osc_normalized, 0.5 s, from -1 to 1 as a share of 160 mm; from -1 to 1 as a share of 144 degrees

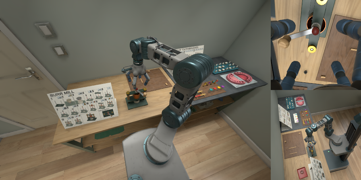R 470 3 1090, 0 0 -100, 83 -55 0, 99, tips 0 -59 157, 59 0 158, 0 59 157, -59 0 157. Base. Head -15 50. Camera 14 143 1561, 62 -17 -76, -26 -97 0

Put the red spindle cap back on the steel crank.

[0.046, -0.142, 0.132, 0.003, 0.000, 0.411, -0.24, 0.000, 0.000, 0.000, 0.000, 0.000, 0.000, 0.000, 0.000, 0.000, 0.000, 0.000, 0.000, 0.000, 0.000, 0.000, 0.000, 0.000]
